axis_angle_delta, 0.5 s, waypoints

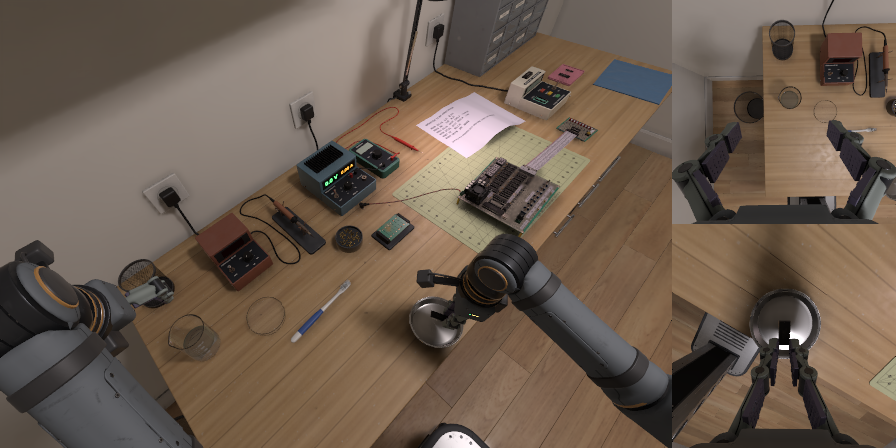R 357 -202 72, 12 7 -99, 52 -85 0, 13. L 634 218 304, 42 0 -91, 0 -100 0, 106. Camera 292 88 730, 48 -35 -80, -68 -73 -9

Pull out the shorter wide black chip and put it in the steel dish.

right position: 0.1 -0.1 -1.1; gripper: 0.8
left position: 0.0 -0.1 0.0; rotation: 1.00 0.05 -0.08 0.1
